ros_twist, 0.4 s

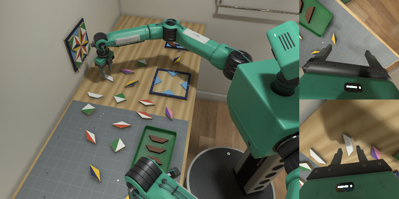R 665 -584 55, 0 0 -100, -74 -67 0, 46. L 610 227 211, 0 0 -100, 0 100 0, 110. Base. Camera 645 460 975, -14 -64 -76, -97 22 -1

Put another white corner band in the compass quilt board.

right_twist: {linear: {x: 0.002, y: 0.001, z: -0.033}, angular: {x: 0.00, y: 0.00, z: 0.05}}
right_gripper: {position: 0.046}
left_twist: {linear: {x: 0.000, y: 0.000, z: 0.000}, angular: {x: 0.00, y: 0.00, z: 0.00}}
left_gripper: {position: 0.110}
cmd_vel: {linear: {x: 0.000, y: 0.000}, angular: {z: 0.000}}
